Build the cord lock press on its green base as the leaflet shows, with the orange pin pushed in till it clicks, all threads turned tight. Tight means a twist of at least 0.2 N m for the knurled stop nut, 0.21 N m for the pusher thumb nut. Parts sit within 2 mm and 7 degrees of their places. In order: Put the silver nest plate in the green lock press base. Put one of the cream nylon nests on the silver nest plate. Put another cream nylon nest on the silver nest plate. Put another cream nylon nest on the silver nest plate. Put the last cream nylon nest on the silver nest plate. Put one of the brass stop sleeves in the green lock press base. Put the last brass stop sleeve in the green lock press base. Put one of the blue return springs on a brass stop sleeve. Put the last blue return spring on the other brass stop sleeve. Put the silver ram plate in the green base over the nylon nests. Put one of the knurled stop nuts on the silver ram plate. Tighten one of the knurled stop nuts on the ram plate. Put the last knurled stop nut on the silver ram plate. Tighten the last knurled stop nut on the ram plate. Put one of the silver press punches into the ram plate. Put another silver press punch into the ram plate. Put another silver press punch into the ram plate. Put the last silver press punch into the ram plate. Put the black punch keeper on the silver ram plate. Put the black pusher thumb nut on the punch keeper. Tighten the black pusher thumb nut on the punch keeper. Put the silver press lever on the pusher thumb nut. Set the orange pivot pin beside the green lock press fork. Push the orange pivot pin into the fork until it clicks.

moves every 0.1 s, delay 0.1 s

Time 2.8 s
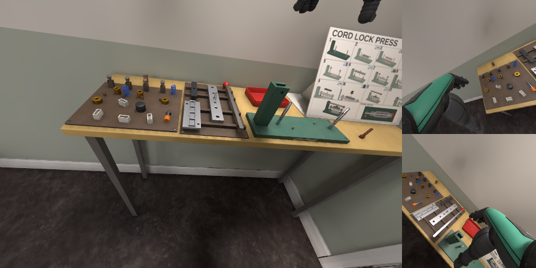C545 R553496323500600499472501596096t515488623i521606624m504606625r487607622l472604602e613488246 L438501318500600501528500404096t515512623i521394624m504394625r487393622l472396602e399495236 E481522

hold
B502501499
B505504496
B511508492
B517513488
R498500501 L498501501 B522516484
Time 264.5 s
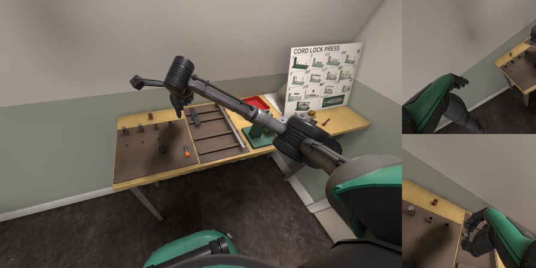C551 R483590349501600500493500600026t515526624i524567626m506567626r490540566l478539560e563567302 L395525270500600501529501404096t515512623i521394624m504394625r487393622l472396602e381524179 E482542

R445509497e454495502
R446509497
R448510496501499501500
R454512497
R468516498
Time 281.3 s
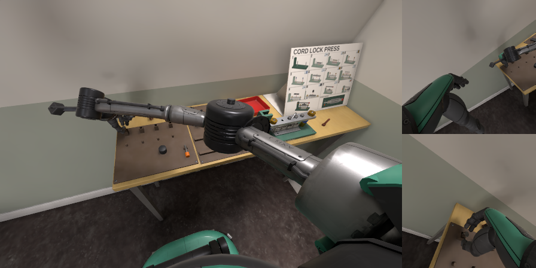C551 R431607344499600501490499600026t515527625i523567626m507567626r490541566l479539560e518553300 L395525270500600501529501404096t515512623i521394624m504394625r487393622l472396602e381524179 E482542

hold
hold
hold
Rt500505500i500494500m500495500
Ri500493500m500494500
Rt500505500i500493500m500494500
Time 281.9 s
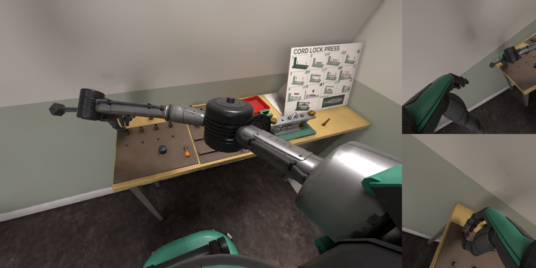C551 R431607344499600501490499600020t515529625i524564626m507564626r490541566l479539560e518552300 L395525270500600501529501404096t515512623i521394624m504394625r487393622l472396602e381524179 E482542

Rt500505500i500493500m500494500
Rt500505500i500493500m500494500
Rt500505500i500492499m500494500
Rt500501500i500497499
Rt501506498i499496498m499498498l500500499
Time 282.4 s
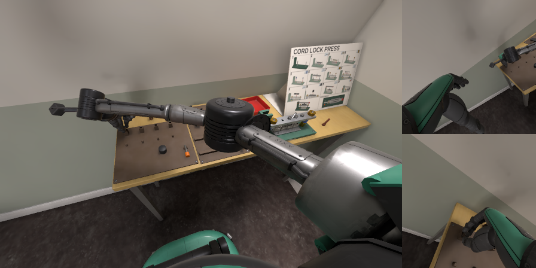C551 R431607344499600501490499600007t515533625i524555626m507556626r490541566l479539560e518552300 L395525270500600501529501404096t515512623i521394624m504394625r487393622l472396602e381524179 E482542

Rt501511496i499495498m499497497r500500497l501500497
Rt501512496i499495498
R500494500t501510497m500496498r500500497l501501497
R500480500t501508498i498494498r500500497l501500497e501484506
R506469500l500500498e508479512
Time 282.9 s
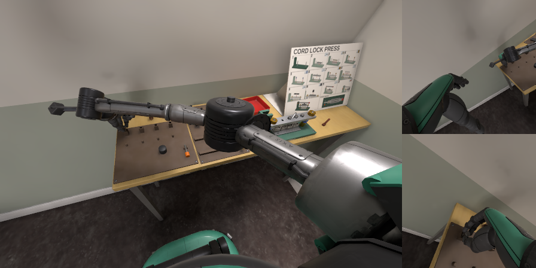C551 R431606344499600500490500600005t515536624i524555626m506557625r490541563l479540556e518552300 L395525270500600501529501404096t515512623i521394624m504394625r487393622l472396602e381524179 E482542

R521466501r500500497l500500498e524488517
R537471502499499500500
R549479504t501509497r500501497l500501498
R554486504500498499500
R556490503500498499500
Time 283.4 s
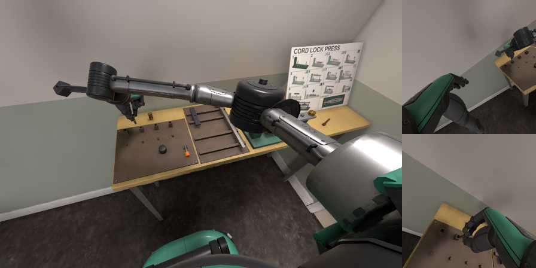C551 R447591344499600501489499599005t515535624i524555626m506556625r491541558l479540553e533547308 L395525270500600501529501404096t515512623i521394624m504394625r487393622l472396602e381524179 E482542

R556489503499498500500r499501498l500501499e556498508
R556489503e556495504
R556489504499498499500
R556489504
R556489504499498499500
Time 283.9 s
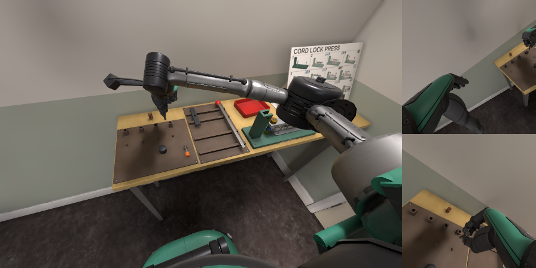C551 R475586346499600501486499599005t515535624i524555626m506556625r490542556l478541552e562546311 L395525270500600501529501404096t515512623i521394624m504394625r487393622l472396602e381524179 E482542

R556489503
R557490503500498500500e554490482
R556489504500498500500e553487478
R556489504
R556489503499499500500
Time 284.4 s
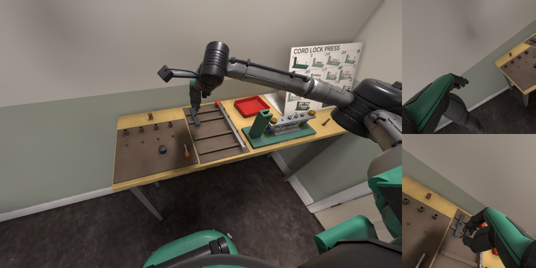C551 R504580347499600501483499599005t515535624i524555626m506556625r490542556l478541552e590542303 L395525270500600501529501404096t515512623i521394624m504394625r487393622l472396602e381524179 E482542

R556489503499498500500
R555489503
R555489503500498499500
R555489503500498499500
R555489503500498500500
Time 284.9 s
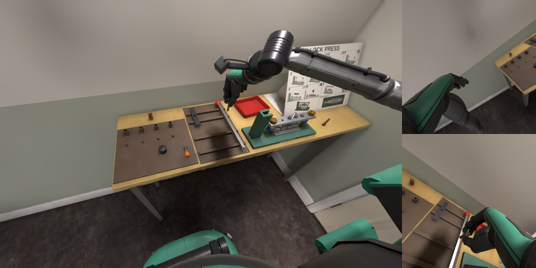C551 R533575348500600500480500598005t515535624i524555626m506556625r490542556l478541552e612536284 L395525270500600501529501404096t515512623i521394624m504394625r487393622l472396602e381524179 E482542

R555489503
R556490503500499500500
R556491504500498500500
R555496503499498500500e512490465
R554506503
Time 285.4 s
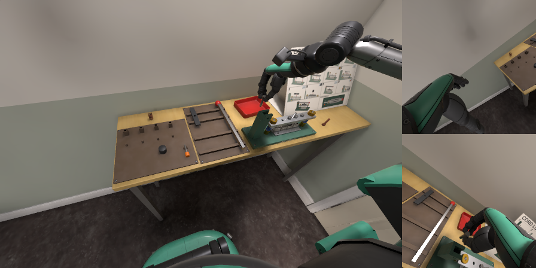C551 R562570350499600500477500597005t515535624i524555626m506556625r490542556l478541552e623527263 L395525270500600501529501404096t515512623i521394624m504394625r487393622l472396602e381524179 E482542

R552516503500499500500
R549523503
R542524502500499500500
R529524501500499500500
R516521501
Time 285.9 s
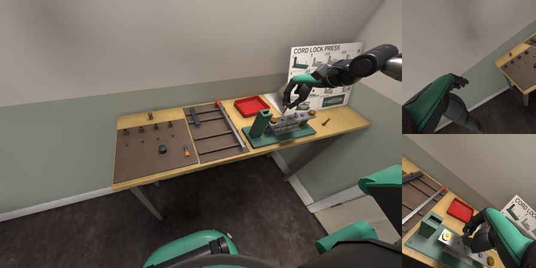C551 R587579350499600500475500597005t515535624i524555626m506556625r490542556l478541552e626523250 L395524270500600501529501404096t515512623i521394624m504394625r487393622l472396602e380524179 E482542

R506516501
R501509500
R500504500
hold
R500500500
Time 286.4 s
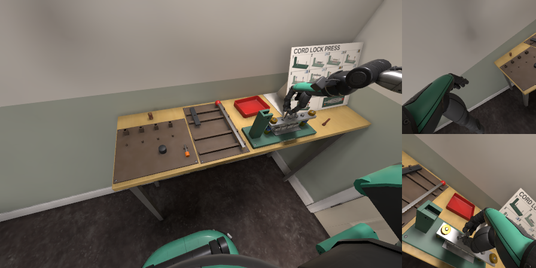C551 R589585350499600500475500597005t515535624i524555626m506556625r490542556l478541552e626523249 L395524270500600501529501404096t515512623i521394624m504394625r487393622l472396602e381524179 E482542

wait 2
R500500500500499500500
R499502499500499499500
R499504499500499499500
R499504499
R500503499500499500500
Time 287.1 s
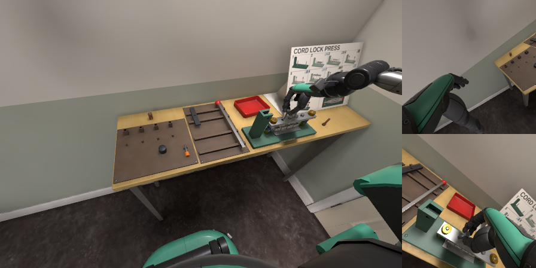C551 R589586350500600500473500596005t515535624i524555626m506556625r490542556l478541552e626523249 L395524270500600501529501404096t515512623i521394624m504394625r487393622l472396602e380524179 E482542

R500502499
R500502500
hold
R500501500
R500501500
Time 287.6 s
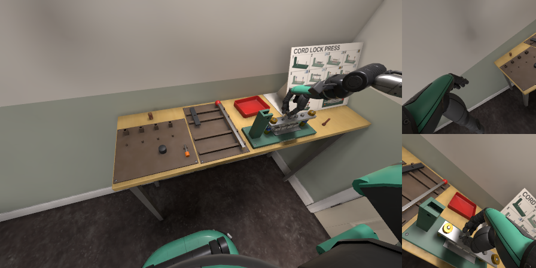C551 R589588350500600500472500596005t515535624i524555626m506556625r490542556l478541552e626523250 L395524270500600501529501404096t515512623i521394624m504394625r487393622l472396602e380524179 E482542

R500501500
R500502500
R500503500
R500504500
R500504500
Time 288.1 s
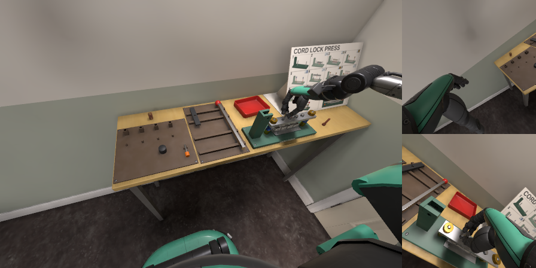C551 R589589350500600500472500596005t515535624i524555626m506556625r490542556l478541552e626523250 L395524270500600501529501404096t515512623i521394624m504394625r487393622l472396602e380524179 E482542

R500504500
R500504500
R500505500
R500505499
R500505499
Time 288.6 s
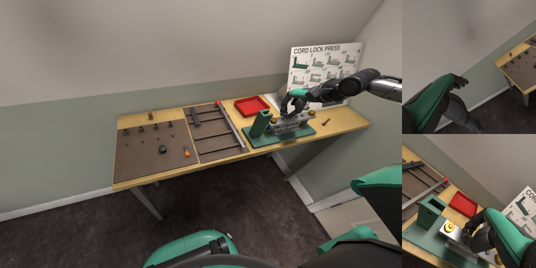C551 R589591350500600500473500596005t515535624i524555626m506556625r490542556l478541552e626523250 L395524270500600501529501404096t515512623i521394624m504394625r487393622l472396602e380524179 E482542

R500504500
R500504500
R500504500
R500504500
R500503500
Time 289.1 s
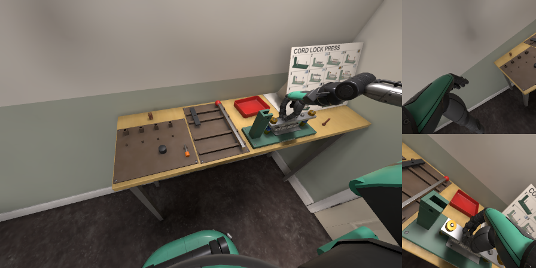C551 R589594350500600500472500596005t515535624i524555626m506556625r490542556l478541552e626523251 L395524270500600501529501404096t515512623i521394624m504394625r487393622l472396602e380524179 E482542

R500502500t500509498i498494498r500501499l500501499
hold
hold
hold
Rt500506498i499496498m500498499
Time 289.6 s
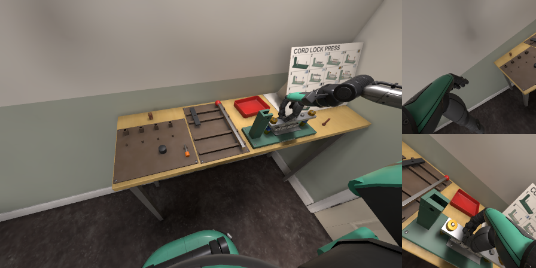C551 R589595350500600500472500596005t514535625i523555626m506556625r490543556l478542551e626524251 L395524270500600501529501404096t515512623i521394624m504394625r487393622l472396602e381524179 E482542

Rt500501500i500499500m500499500
Rt500499500i500501500m500501500
Rt500499500i500501500m500501500
Rt500498500i500502500m500502500
Rt500498500i500503500m500503500
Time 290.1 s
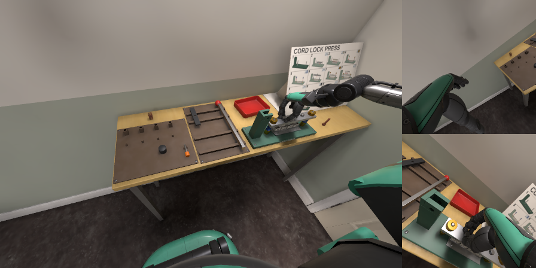C551 R589595350500600500472500596009t514533625i524557626m506558626r490543556l478542551e626524251 L395524270500600501529501404096t515512623i521394624m504394625r487393622l472396602e380524179 E482542

Rt501493500i499509500m500507500r500499502l500499502
Rt501489499i500513499m500511499r500498506
Ri500511500m500510500r500498506l501498505
Rt500495500i500506500r500498504l501497504
Rt500499500r500499503l501499505
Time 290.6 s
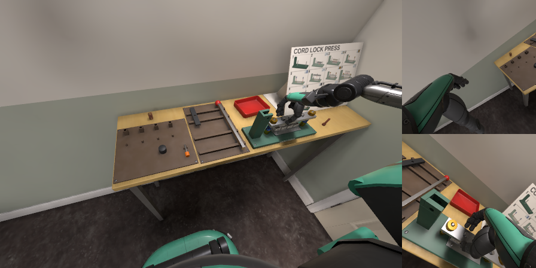C551 R589595350500600500472500596033t515522624i524570626m506570625r490540561l478540555e626524251 L395524270500600501529501404096t515512623i521394624m504394625r487393622l472396602e380524179 E482542

Rr500500502l500500504
R500496500r500500502l500500502
R499486500r500500502l500500501
R496477501501498500500
R487476502500492500500
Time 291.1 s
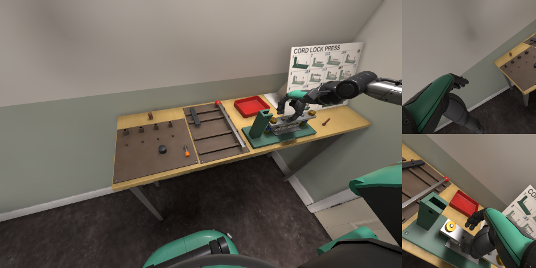C552 R589591350500600500472500596034t515522624i523571626m506571625r490540565l478539559e626523251 L395524270500600501529501404096t515512623i521394624m504394625r487393622l472396602e380524179 E482542

R476479504500486500500
R463480507500482500500
R455479509500481500500
R455481509500481500500
R461486507500481500500
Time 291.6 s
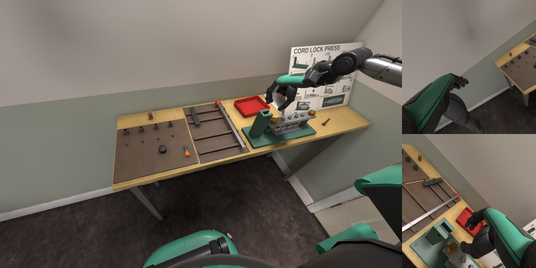C551 R572580354500600500447500585034t515522624i523571626m506571625r490540565l478539559e625526257 L395524270500600501529501404096t515512623i521394624m504394625r487393622l472396602e380524179 E482542

R470494506500481500500
R473502505499480501500
R467510506500481501500
R459515508500481500500
R457517508500481500500e480511534
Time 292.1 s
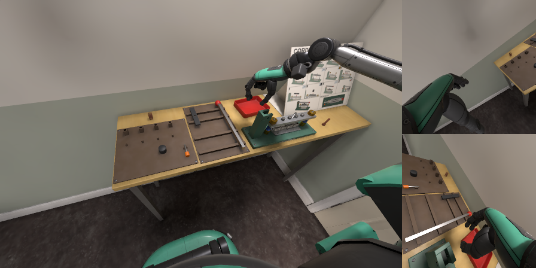C551 R555581357500600500421500562034t515522624i523571626m506571625r490540565l478539559e620531271 L395524270500600501529501404096t515512623i521394624m504394625r487393622l472396602e380524179 E482542

R458516508500481500500
R460514507501481500500
R461516506500480500500
R462515507500480500500
R461515507500480501500
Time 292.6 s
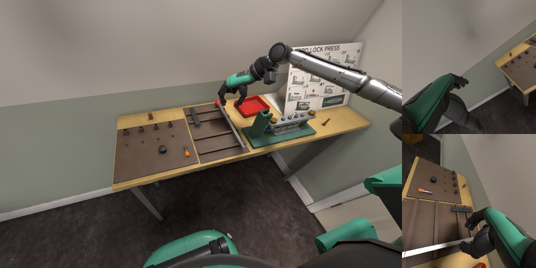C551 R533589361500600499405500530034t515522624i523571626m506571625r490540565l478539559e608538288 L395524270500600501529501404096t515512623i521394624m504394625r487393622l472396602e380524179 E482542

R461514507501481501500
R460515507501481500500
R460515508501481500500
R459516508500481500500
R460517508500481500500
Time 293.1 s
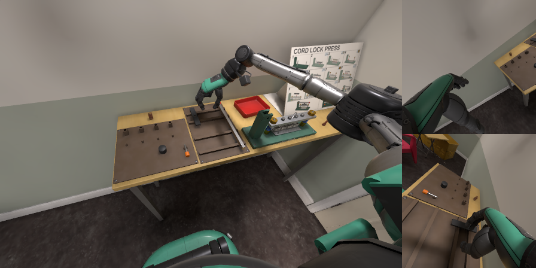C551 R513597366499600500400499495034t515522624i523571626m506571625r490540565l478539559e589545302 L395524270500600501529501404096t515512623i521394624m504394625r487393622l472396602e380524179 E482542

R465518506501483500500
R478517503501488500500
R490516501501493500500e480502504
R497512501
R500508501
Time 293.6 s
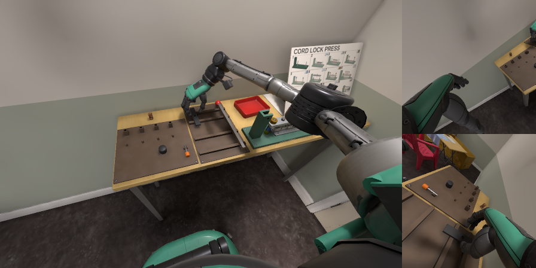C551 R500606368500600500404499472034t515522624i523571626m506571625r490540565l478539559e568549309 L395525270500600501529501404096t515512623i521394624m504394625r487393622l472396602e381524179 E482542

R501505500500500500500
R500502500
hold
hold
hold
R501504501
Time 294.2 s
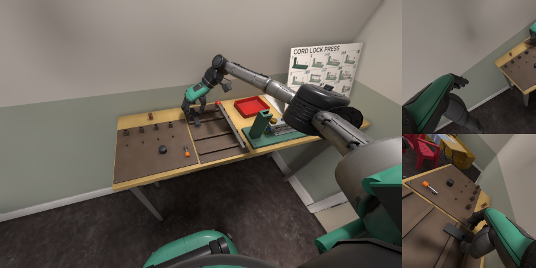C551 R500608368499600500404499472034t515522624i523571626m506571625r490540565l478539559e567549309 L395525270500600501529501404096t515512623i521394624m504394625r487393622l472396602e381524179 E482542

R501508501
R500510501
R500510501
R500507500
R500504500
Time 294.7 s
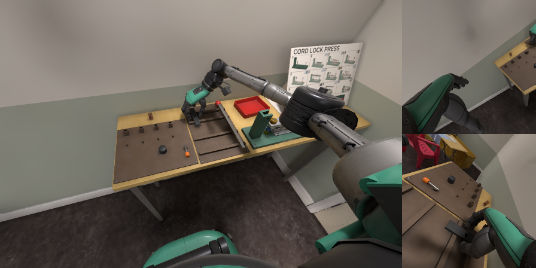C551 R500613369499600500404499472034t515522624i523571626m506571625r490540565l478539559e565551309 L395525270500600501529501404096t515512623i521394624m504394625r487393622l472396602e381524179 E482542

hold
R500501500
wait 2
Rt500502500i500496500m500497500
Rt500505500i500494500m500495500
Ri500494500m500495500
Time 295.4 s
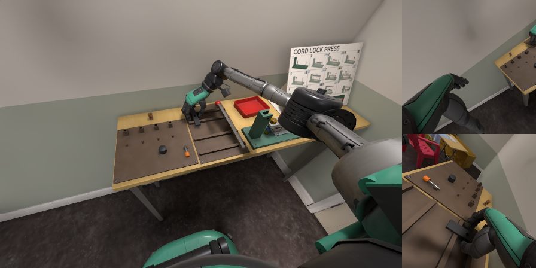C551 R500613369499600500404499472033t515523624i523570626m506571625r490540565l478539559e565551309 L395525270500600501529501404096t515512623i521394624m504394625r487393622l472396602e381524179 E482542

Rt500504500i500493500m500495500
Rt500504500i500493500m500495500
Ri500493499m500495499
Rt500499500i500499499m500495500
Rt500502500i500497499m500499500
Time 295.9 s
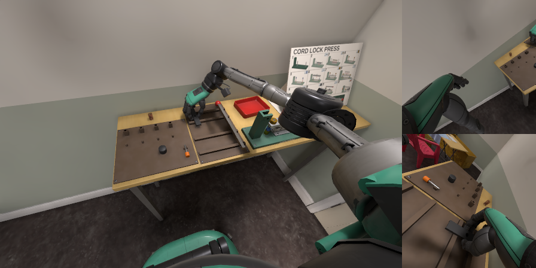C551 R500613369499600500404499472020t515527625i524561626m506563625r490540565l478539559e565551309 L395525270500600501529501404096t515512623i521394624m504394625r487393622l472396602e381524179 E482542

Rt501514497i499493498m500496498r500501499l501500499
Rt503525492i498488496m499492495r500500497l501500497
R500498500t504530489i497485495m499488494r500500497
R500489500i497484494r500500497l501500497
R501479499m500487495r500500497
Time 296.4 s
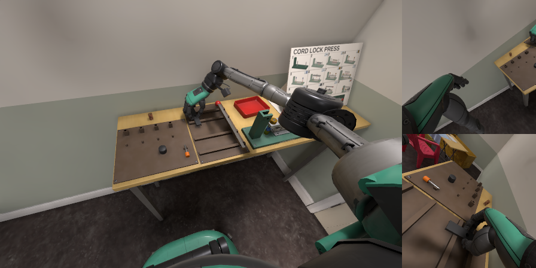C551 R500613369499600500404499472016t515529624i524560626m506561625r490540563l479539557e565551309 L395525270500600501529501404096t515512623i521394624m504394625r487393622l472396602e381524179 E482542

R507472499500503500500l500500498
R515470498499508500500m499487494r500500497l500500498
R528472496499513500500e542488492
R539476495500516500500r500501498l500501498e551487486
R544480494500518500500
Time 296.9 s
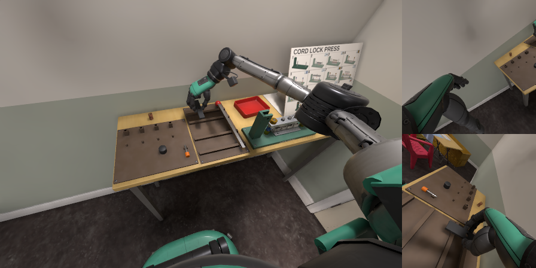C551 R506600368500600500402500482016t515529624i523560626m506561625r490540559l479540553e577546307 L395525270500600501529501404096t515512623i521394624m504394625r487393622l472396602e381524179 E482542

R543483494499519500500
R542485494499519500500t503528489r500501499l500501499
R542484494500519500500
R543484494500519500500
R543484494499519500500r499501499
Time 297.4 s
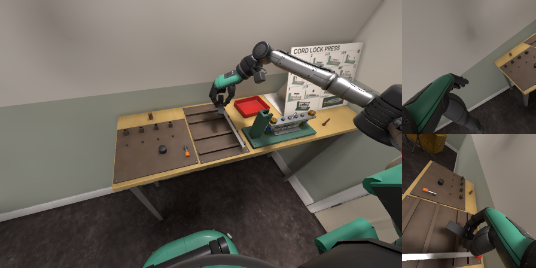C551 R528591364500600500401500516016t515529624i523560626m506561625r490541557l478541552e601541295 L395525270500600501529501404096t515512623i521394624m504394625r487393622l472396602e381524179 E482542

R542485494499519500500
R542485494500519500500
R544484494500518500500
R545483494500518500500
R543484494499518500500
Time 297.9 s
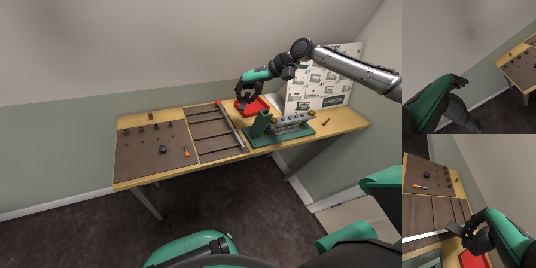C551 R551583361500600500413500549016t515529624i523560626m506561625r490542556l478541551e615534279 L395525270500600501529501404096t515512623i521394624m504394625r487393622l472396602e381524179 E482542

R540488495499518500500
R538493495500518500500
R537497495500519499500
R535500495499519499500
R533501495500519500500
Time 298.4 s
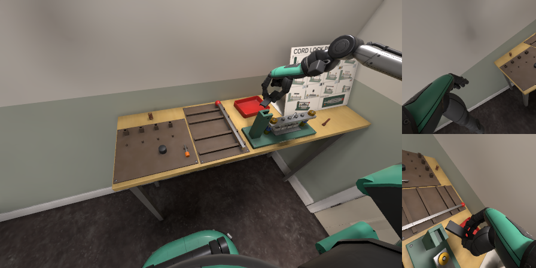C551 R572578358500600500434500575016t515529624i523560626m506561625r490542556l478541551e623528264 L395525270500600501529501404096t515512623i521394624m504394625r487393622l472396602e381524179 E482542

R539503495500518500500e507494476
R546505494500517500500e506495476
R547506494500517500500
R542509494500516499500
R527513496500512499500
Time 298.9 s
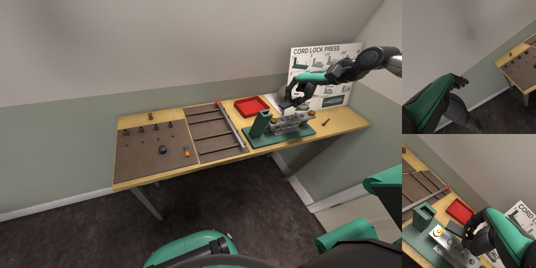C551 R593580355500600500461500592016t515529624i523560626m506561625r490542556l478541551e626525252 L395525270500600501529501404096t515512623i521394624m504394625r487393622l472396602e381524179 E482542

R513514498500508500500
R504512499
R501509500
R500505500500500499500
R500502500
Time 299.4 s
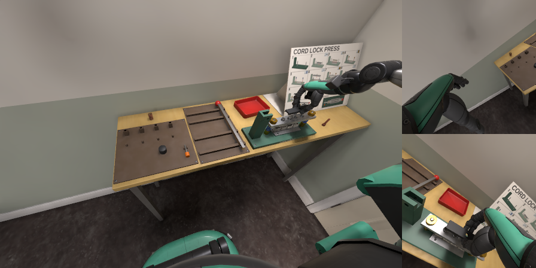C551 R601586354500600500473500596016t515529624i523560626m506561625r490542556l478541551e626524249 L395525270500600501529501404096t515512623i521394624m504394625r487393622l472396602e381524179 E482542

hold
hold
R500500500
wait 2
R500501500
R499503500501501501500
R499504500501502501500
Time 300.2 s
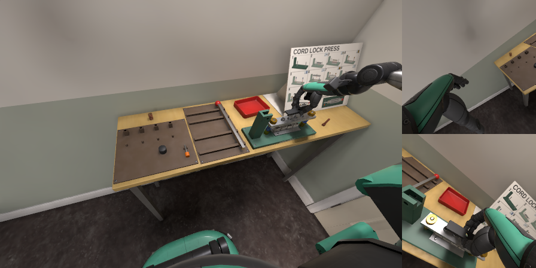C551 R601587354501600500473500596016t515529624i523560626m506561625r490542556l478541551e626524250 L395525270500600501529501404096t515512623i521394624m504394625r487393622l472396602e381524179 E482542

R500505500501503501500
R500504500
R500504500
R500503500t502528489i497483493m500488495r500501499
R500503500
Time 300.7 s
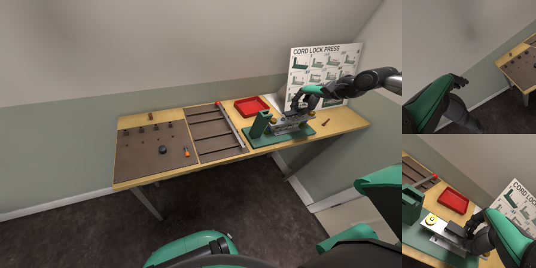C551 R601589354499600501476499597016t515529624i523560626m506561625r490542556l478541551e626524250 L395525270500600501529501404096t515512623i521394624m504394625r487393622l472396602e381524179 E482542

R500502500
R500502500
R500502500
R500503500
R500503500
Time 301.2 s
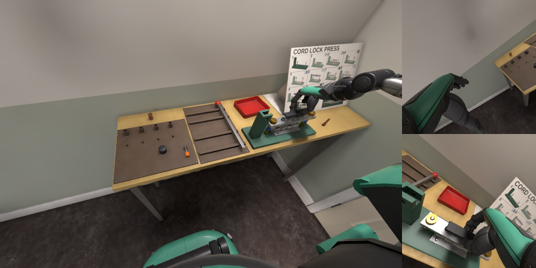C551 R601591354499600501476499597016t513530624i523560626m506561625r490543556l478541551e626524250 L395525270500600501529501404096t515512623i521394624m504394625r487393622l472396602e381524179 E482542

R500504500
R500504500
R500505500
R500504500
R500503500
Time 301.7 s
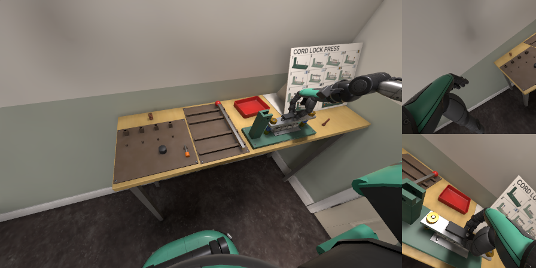C551 R600593354499600501476499597016t513530624i523560626m506561625r490543556l478541551e626524250 L395525270500600501529501404096t515512623i521394624m504394625r487393622l472396602e381524179 E482542

R500502500t505528489i498484494m499487494
hold
hold
hold
Rt502514496i499491497m500493497
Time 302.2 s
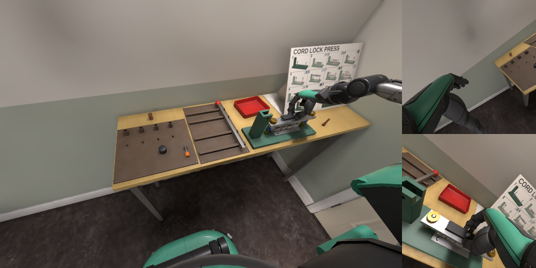C551 R600594354499600501476499597016t514530624i523560626m506561625r490543556l478541551e626524251 L395525270500600501529501404096t515512623i521394624m504394625r487393622l472396602e381524179 E482542

Rt499500500i500499500m500499500
Rt500499500i500501500m500501500
Rt500499500i500502500m500502500
Rt500499500i500502500m500502500
Rt500498500i499503500m500503500
